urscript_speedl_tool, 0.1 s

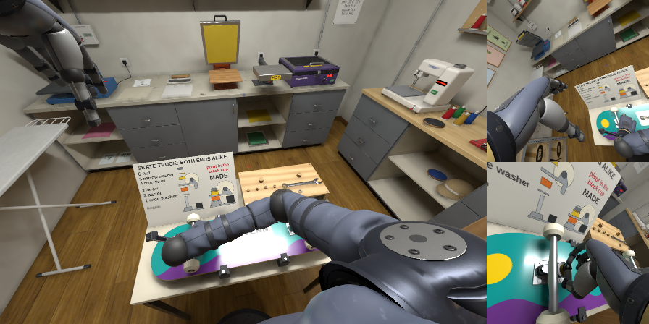R -157 671 268, 0 100 0, 28 0 96, 5, tips 15 33 107, 19 61 109, 7 45 62, -10 42 56, -22 42 51. L -235 125 267, 0 100 0, 46 0 -89, 96, tips 15 12 123, 21 -106 124, 4 -106 125, -13 -107 122, -28 -104 102. Base. Camera 1629, 0 70 72, 100 0 0

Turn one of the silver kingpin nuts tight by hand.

speedl(in_tool([0.000, 0.000, 0.000, 0.00, 0.00, 0.00]), a=5) # right
rq_move(248) # right
set_thumb([-0.020, -0.081, 0.040]) # right
set_index([-0.011, 0.088, 0.050]) # right
set_middle([0.000, 0.000, 0.000]) # right
set_ring([0.000, 0.000, 0.000]) # right
set_little([0.000, 0.000, 0.000]) # right
speedl(in_tool([0.000, 0.000, 0.000, 0.00, 0.00, 0.00]), a=5) # left
rq_move(0) # left
set_thumb([0.000, 0.000, 0.000]) # left
set_index([0.000, 0.000, 0.000]) # left
set_middle([0.000, 0.000, 0.000]) # left
set_ring([0.000, 0.000, 0.000]) # left
set_little([0.000, 0.000, 0.000]) # left
set_base([0.000, 0.000, 0.00])
